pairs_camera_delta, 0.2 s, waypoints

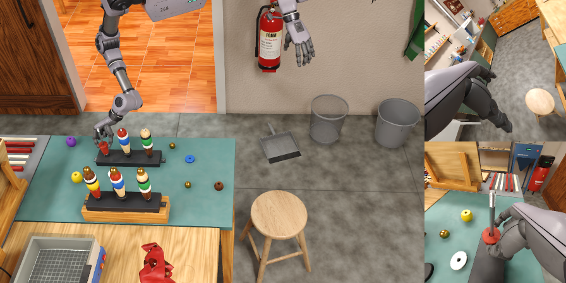R -482 15 1903, 0 96 29, -96 -8 25, 20, tips 14 22 124, 22 69 125, 5 44 63, -12 43 56, -28 40 51. L 328 -346 1727, 5 68 73, -44 -65 62, 96, tips 15 12 123, 26 -105 124, 5 -106 125, -16 -106 122, -40 -102 103. Base. Camera 1482, -5 -68 -73

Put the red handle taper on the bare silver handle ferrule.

R: position x=+0 y=+0 z=+0 grip=-15 thumb thumb_x=+4 thumb_y=+14 thumb_z=-3 index index_x=-1 index_y=-14 index_z=-4 middle middle_x=+0 middle_y=+0 middle_z=+0 ring ring_x=+0 ring_y=+0 ring_z=+0 little little_x=+0 little_y=+0 little_z=+0 | L: position x=+0 y=+0 z=+0 | base forward=+0 left=+0 turn_left=+0.0
